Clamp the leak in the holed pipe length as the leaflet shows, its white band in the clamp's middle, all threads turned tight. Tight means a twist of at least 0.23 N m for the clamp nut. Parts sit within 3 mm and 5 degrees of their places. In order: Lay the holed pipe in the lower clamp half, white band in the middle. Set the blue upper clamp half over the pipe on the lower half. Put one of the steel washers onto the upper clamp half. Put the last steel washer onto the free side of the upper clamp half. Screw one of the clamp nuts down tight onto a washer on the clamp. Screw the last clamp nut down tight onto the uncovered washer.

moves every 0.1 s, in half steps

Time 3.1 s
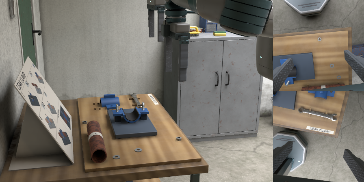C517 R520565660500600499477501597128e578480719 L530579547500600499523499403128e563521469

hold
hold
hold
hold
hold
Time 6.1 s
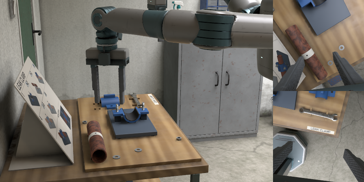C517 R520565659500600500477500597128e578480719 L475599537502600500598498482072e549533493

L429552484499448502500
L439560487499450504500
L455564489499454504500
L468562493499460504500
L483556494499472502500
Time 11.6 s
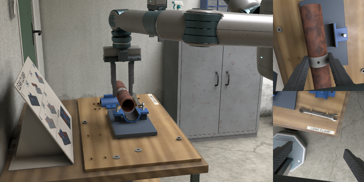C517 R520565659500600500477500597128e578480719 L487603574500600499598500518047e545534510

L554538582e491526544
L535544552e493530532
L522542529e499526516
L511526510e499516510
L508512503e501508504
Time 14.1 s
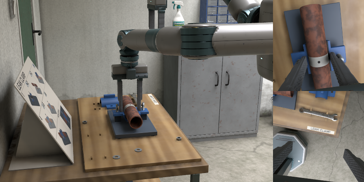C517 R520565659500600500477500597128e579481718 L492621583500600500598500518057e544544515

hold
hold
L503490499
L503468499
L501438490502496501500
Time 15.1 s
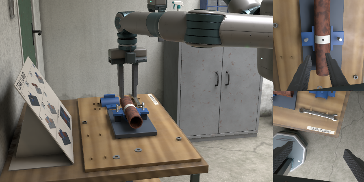C517 R520565659500600500477500597128e579481718 L490603570500600500595500533036e545534506

L480476351501460498500
L480490345500460500500
L480496345500460500500
L481498345500458500500
L481502345500458500500
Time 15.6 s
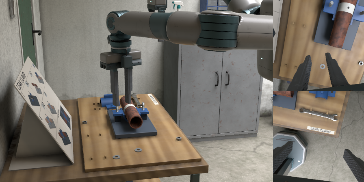C517 R520565659500600500477500597128e579481719 L486602541500600501583499556036e551533488

L481512345498458499500
L482534356498460499500
L483562371498460499500
L488586401499462502500
L494600432499464502500
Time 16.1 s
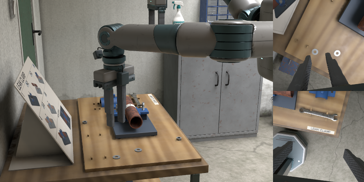C517 R520565659500600500477500597128e579481719 L482611517501600501565499576036e556538476

L499596461499472502500
L500578481
L501554492
L501530496500496500500
hold
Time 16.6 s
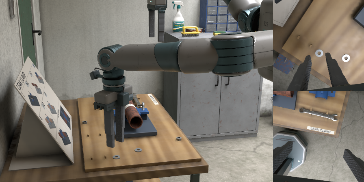C517 R520565659500600500477500597128e579481719 L482624514500600501557499582036e557546474

hold
hold
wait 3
R501496503
R501496509499504502500
R499494516497506501500
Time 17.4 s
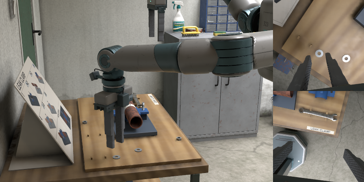C517 R519565660500600500477500597128e579481719 L482624514500600501557499582036e557546474

R496494524497508503500
R495494532497510503500e517512519
R493496540496512505500e522514522
R493494546494514504500e527518526
R492496552494514504500e529526533
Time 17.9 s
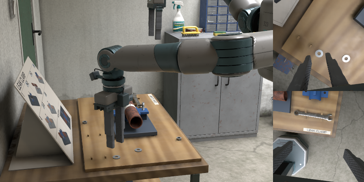C517 R518564665498600497483502599128e583484723 L482624514500600501557499582036e557546474

R492498559492516504500e532532536
R493502563492518506500e533538539
R494506568490518505500e534544541
R493510569490520505500e534550543
R495514570488520504500e534556543
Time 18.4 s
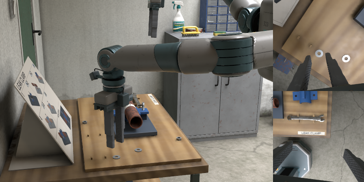C517 R516565679494599490496509599128e591492732 L482624514500600501557499582036e557546474

R495522570489520502500
R495528568487520502500
R495536564487518502500
R494542559485518501500
R494550553485516499500e513590536
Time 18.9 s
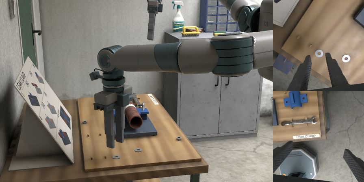C517 R514572692491598482508519598128e597506741 L482624514500600501557499582036e557546474

R493558546484516499500e506594532
R490564535484514497500e497598527
R485570525484512497500e488602521
R483574511485508495500e480606516
R479576499485504495500e469610510
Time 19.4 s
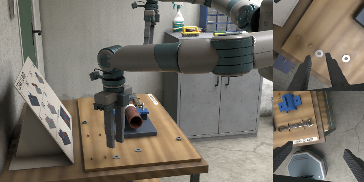C517 R512583698491596472516529594128e598524746 L482624514500600501557499582036e557546474

R475578487485502495500e458612505
R469578474485500495500
R464576462487496494500
R461572448489494494500e430600482
R458566439492492493500e421592473
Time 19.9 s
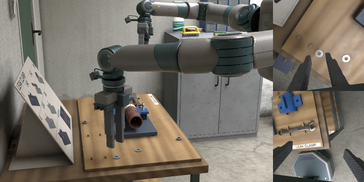C517 R505599692496593463517538591128e590543746 L482624514500600501557499582036e557546474

R454560431494490494500e416576467
R452552424498486495500e411566459 Le496498505
R450544419499484497500e406556453
R447534414503482499500e402542447
R447528414504482499500e401530443
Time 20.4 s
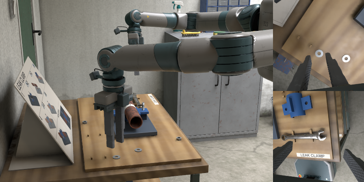C517 R495609678502592461510539592128e574555738 L482624514500600501557499582036e557546474

R447520414506482500500e401522438
R449510415508482501500e405508438
R450504417512482502500e405498433
R453498420514482503500e409488433
R453494427518482504500e413480432
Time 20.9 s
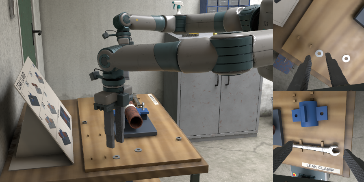C517 R485611663507594467498533594128e557556727 L482624514500600501557499582036e557545474

R456488432518484504500e418474431
R456484438520484505500e422468431
R460480444520486505500e430464433
R463476449521486505500e434462433
R464472456521488507500e443462438
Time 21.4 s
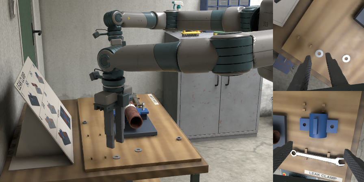C517 R477609652507598480488521597128e543550715 L482624514501600501557499582036e557546474

R465470460521488507500e447456439
R469470468518490508500e452458443
R471470473518490508500e461460448
R474468478516492508500
R477470481514494507500e472464459
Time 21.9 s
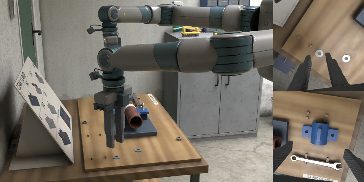C517 R471604646503600492481508598128e535543706 L482624514500600501557499582036e557545474

R481472483513494506500e475468462
R484476486513496506500e478468465
R489480490
R492484493508498503500
hold
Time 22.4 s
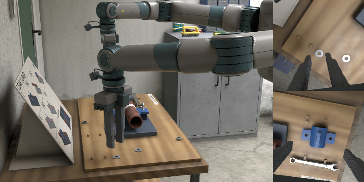C517 R468600644500600499479501598128e532537701 L482624514500600501557499582036e557546474

hold
R501496498502500501500
R503496499
hold
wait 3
R505494498
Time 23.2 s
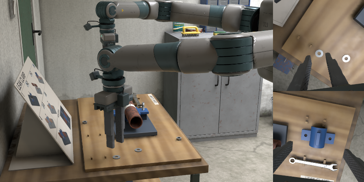C517 R467600644500600500478500598128e532537700 L482624514500600501557499582036e557546474

hold
hold
hold
hold
R503514497500500500460
R503534497500500500460
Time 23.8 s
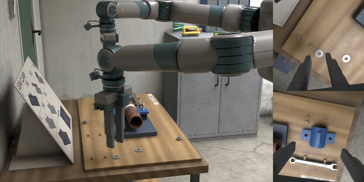C517 R468600644500600500478500598099e532537700 L482624514500600501557499582036e557546474

R503564497500500500460
R503586499500500500460
R501598498499500502462
R503602499
R503592497
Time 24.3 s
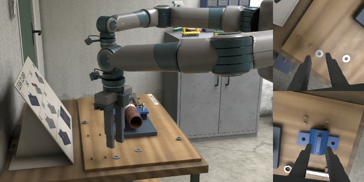C517 R468615643500600500478500598036e531544700 L482624514500600501557499582036e557546474

R503578499
R503556499e493520489
R503538499e493512489
R501520498e493506489
hold
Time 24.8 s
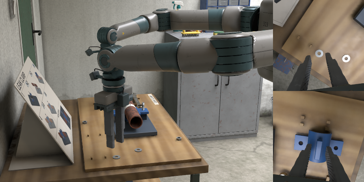C517 R468626643500600500478500598036e531548700 L482624514500600501557499582036e557545474

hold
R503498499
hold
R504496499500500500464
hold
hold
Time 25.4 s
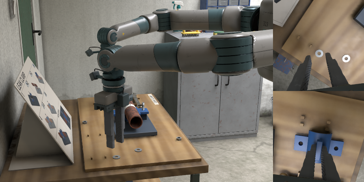C517 R468627643500600500478500598013e531548700 L482624514500600501557499582036e557545474

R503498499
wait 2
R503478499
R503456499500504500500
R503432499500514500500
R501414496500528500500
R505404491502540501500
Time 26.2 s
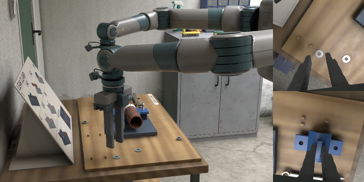C517 R467620643500600499484500599014e531545700 L482624514501600501557499582036e557545474

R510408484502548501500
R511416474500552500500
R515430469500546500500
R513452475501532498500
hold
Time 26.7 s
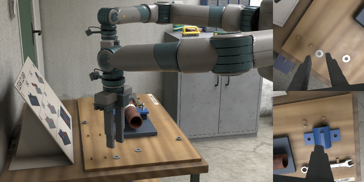C517 R469605639500600500513500599000e531539699 L482624514501600501557499582036e557545474

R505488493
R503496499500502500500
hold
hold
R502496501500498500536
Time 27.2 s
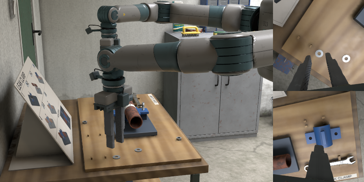C517 R469604639500600500516500599000e530538699 L482624514500600501557499582036e557545474

R500488506500492500500 L503498499500494500500
R497486514500484500500 L503498499499486502500
R492502523500472500500 L503498499499476502500
R491528526500462500500 L503498499499468502500
R494550523500456500500 L503498499500462500500
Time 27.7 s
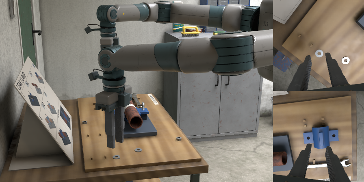C517 R468604642500600500505500600036e531539699 L482624514500600500549500587036e557545474

R497562514500458500500 L503498499500456500500
R500560506499468502500 L502498501500454500500
R502552501499480502500 L502498501500454500500
R502534501 L503498499500460500500
R503518499 L503498499500464500500
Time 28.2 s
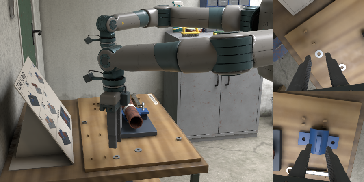C517 R467615644500600500485500599036e532544700 L482624514500600500522500598036e557545474

L503498499500472500500
L503498499500478500500
hold
hold
hold
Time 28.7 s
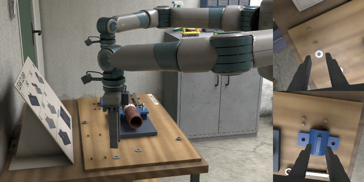C517 R467616644500600500484500599036e532544701 L482624514500600500508500600036e557545474

hold
hold
R503514499
R501532498
R501548498
R501554498
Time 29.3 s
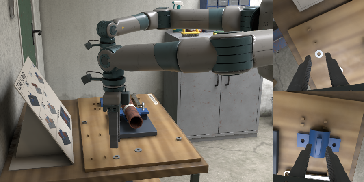C517 R467621643500600499484501599036e531546700 L482624514500600500508500600036e557545474

R503548499
R503536499
hold
hold
R503502499
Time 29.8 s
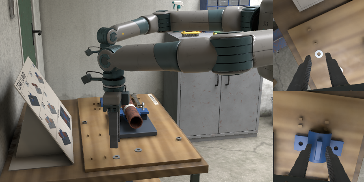C517 R467627643500600500484500599036e531549700 L482624514500600500508500600036e557545474

hold
R503498499500500500464
hold
hold
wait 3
R503476499
